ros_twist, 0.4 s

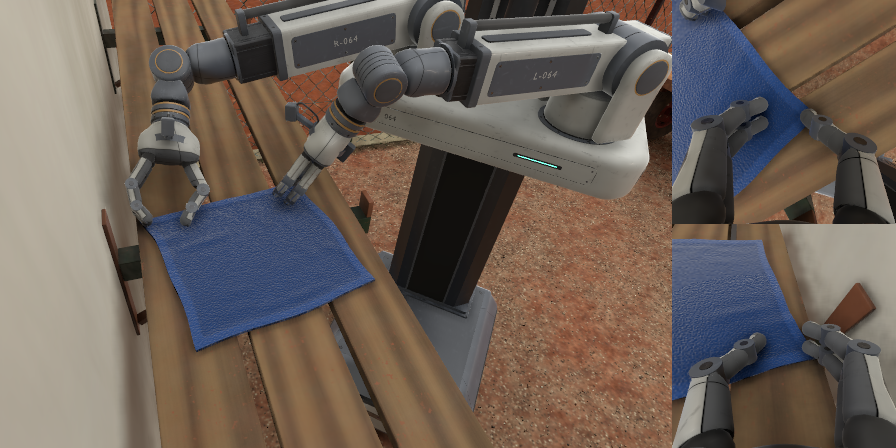R 559 -383 941, 71 42 -57, 60 -78 17, 39, tips 0 -28 146, 12 27 146, -12 28 146. L 397 -256 942, 19 -46 -87, -97 -19 -11, 35, tips 0 27 146, 12 -25 147, -12 -25 147. Camera 974 38 1441, -70 -25 -67, -41 91 9

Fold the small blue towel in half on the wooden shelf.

right_twist: {linear: {x: -0.001, y: 0.001, z: -0.006}, angular: {x: -0.09, y: -0.05, z: 0.04}}
right_gripper: {position: 0.035}
right_thumb: {thumb_x: 0.000, thumb_y: 0.014, thumb_z: -0.001}
right_index: {index_x: 0.000, index_y: -0.010, index_z: 0.000}
right_middle: {middle_x: 0.000, middle_y: -0.013, middle_z: -0.001}
left_twist: {linear: {x: -0.001, y: 0.003, z: -0.009}, angular: {x: 0.02, y: -0.06, z: -0.09}}
left_gripper: {position: 0.030}
left_thumb: {thumb_x: 0.000, thumb_y: -0.010, thumb_z: -0.001}
left_index: {index_x: 0.000, index_y: 0.013, index_z: -0.001}
left_middle: {middle_x: 0.000, middle_y: 0.010, middle_z: -0.001}
